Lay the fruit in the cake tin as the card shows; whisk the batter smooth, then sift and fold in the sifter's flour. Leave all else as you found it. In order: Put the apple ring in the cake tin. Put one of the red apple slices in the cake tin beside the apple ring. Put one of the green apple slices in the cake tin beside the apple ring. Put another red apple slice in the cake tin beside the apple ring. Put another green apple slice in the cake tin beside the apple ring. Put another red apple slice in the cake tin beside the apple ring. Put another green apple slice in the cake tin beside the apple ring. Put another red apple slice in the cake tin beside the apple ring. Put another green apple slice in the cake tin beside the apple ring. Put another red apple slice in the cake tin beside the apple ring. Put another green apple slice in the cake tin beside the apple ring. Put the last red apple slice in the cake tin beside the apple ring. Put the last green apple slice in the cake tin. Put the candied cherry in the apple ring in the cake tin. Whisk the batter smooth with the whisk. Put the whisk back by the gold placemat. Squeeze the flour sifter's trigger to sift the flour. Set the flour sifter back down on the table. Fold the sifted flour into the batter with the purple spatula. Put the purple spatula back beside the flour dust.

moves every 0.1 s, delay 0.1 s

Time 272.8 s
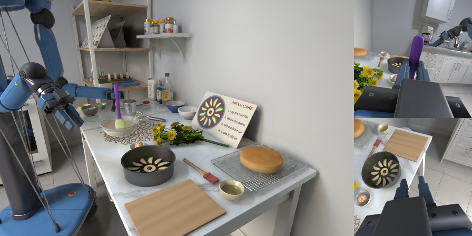C519 R416567404565570469457500410026e313560453 L418570521537484409407500462019e319560562

L497502525504500502500
L491498523504500502500
L486495520503500501500
L488488515504500501500
L505469503511500505500
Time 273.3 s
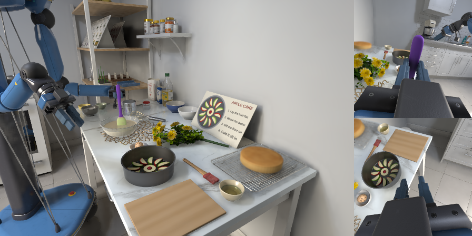C519 R416567404565570469457500410026e313560453 L415571534538492408407500462019e318560563

L522458492518500508500
L527485489519500507500
L522522490515500506500
L505533490508500504500
L488527486502500501500
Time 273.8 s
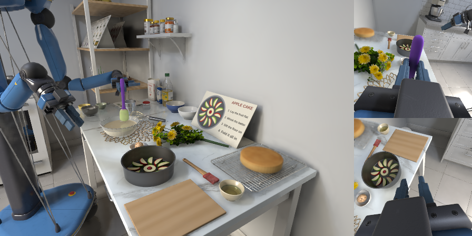C519 R416567404565570469457500410026e313560453 L423565532537522410407500462019e325560564

L477517472498500499500
L474506457496500498500
L481494453494500497500
L492486457494500497500
L503483468495500498500
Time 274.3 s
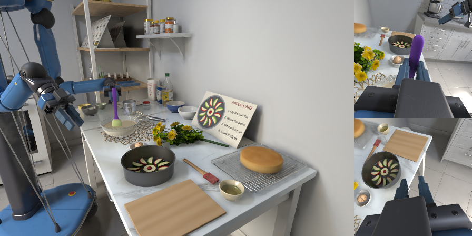C519 R416567404565570469457500410026e313560453 L414572514537518409408500462019e313560561

L509480482496500499500
L509472501
L505468515
L501478513
L500491504
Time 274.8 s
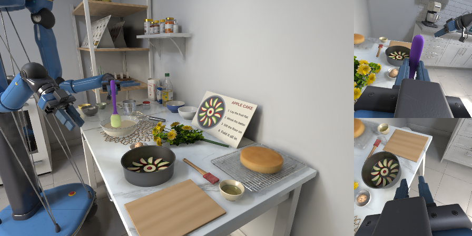C519 R416567404565570469457500410026e313560453 L417559508538513408408500462019e315560561

hold
hold
hold
hold
L503505472504517501500
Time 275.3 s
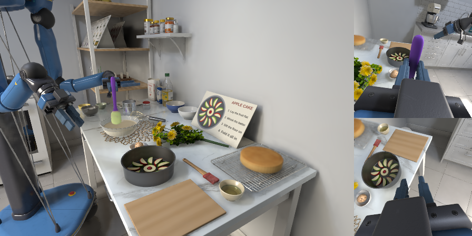C519 R416567404565570469457500410026e313560453 L417557509538513408408500462019e315560561

L505511447507531501500
L505513457507523501500
L503514480505508501500
L499514497
L496513508499500500500
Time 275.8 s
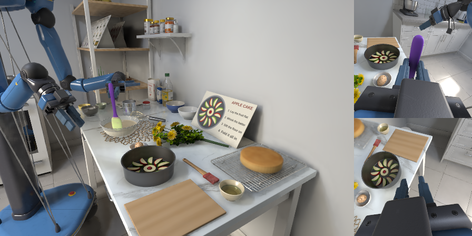C519 R417567404565570469457500410026e313560453 L419563493509521403400500491019e334558559

L496513523493500499500
L497514539487500499500
L497515555483500499500
L495513564482500499500
L494507562486500498500
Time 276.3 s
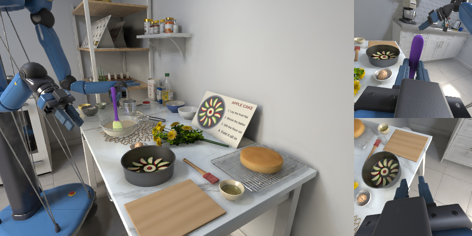C519 R416567404565570469457500410026e313560453 L417570509509505401400500491019e332558562

L495501554492500499500
L496496542499501500500
L497488532503501500500
L498468524505501500500
L497454521505499500500
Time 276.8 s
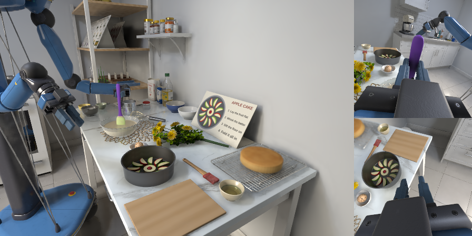C519 R416567404565570469457500410026e313560453 L415570537509493401400500491019e336557569

L490471527502495500500
L485497533498491500500
L489510524497493500500
L496513509
L501515497
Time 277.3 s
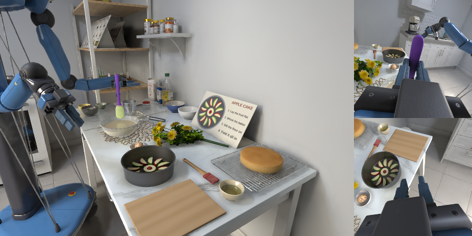C519 R416567404565570469457500410026e313560453 L410560551518495402402500482019e329559570

L504516487503500500500
L506518473507500501500
L507520461510500502500
L511516449512499503500
L514511441512499503500
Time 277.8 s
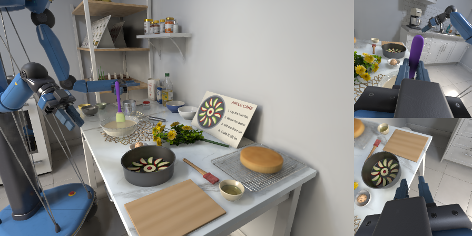C519 R416567404565570469457500410026e313560453 L412570540518504402402500482019e328559567

L512506444508500501500
L509501453503500500500
L507494466
L504486478497499500500
L499467488492500499500
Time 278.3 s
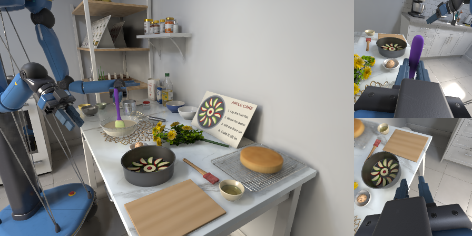C519 R416567404565570469457500410026e313560453 L418572514518516403402500482019e328559562

L494457497489500498500
L491487508485500497500
L490523517483500496500
L492532525487500497500
L494524530494500499500
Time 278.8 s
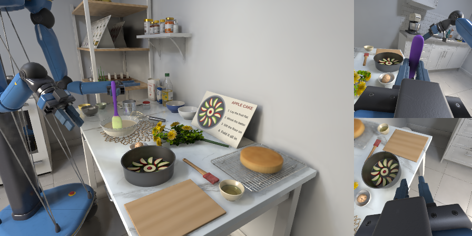C519 R416567404565570469457500410026e313560453 L415566514519493402402500481019e325560562

L495513531500500500500
L496504528502500501500
L498500524503500501500
L500498521504500500500
L501494517504500500500
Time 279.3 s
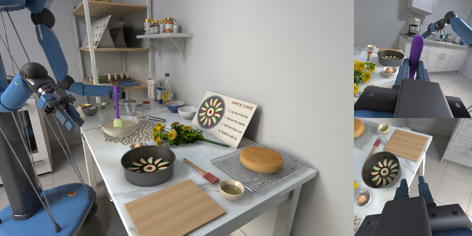C519 R416567404565570469457500410026e313560453 L413572530519491402402500481019e327559565

L501487513504500501500
L501469509504501501500
L502454507504500501500
L501466504503500500500
hold
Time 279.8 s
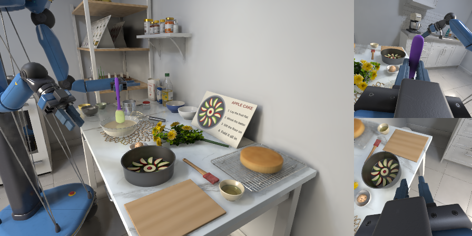C519 R416567404565570469457500410026e313560453 L414560537519499402402500481019e328559566

L500498499
hold
L500500500
hold
hold
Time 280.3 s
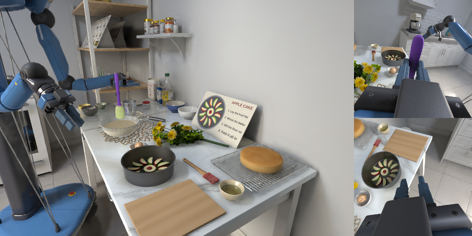C519 R416567404565570469457500410026e313560453 L414557537519500402402500481019e328559566

hold
hold
hold
hold
hold
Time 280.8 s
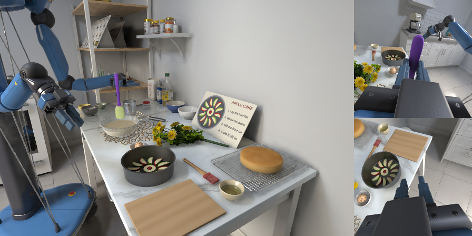C519 R416567404565570469457500410026e313560453 L414557537519500402402500481019e328559566

L487503509502490501500
L475507516504481502500
L473510513502479501500
L479513506500484499500
L492516499499491500500
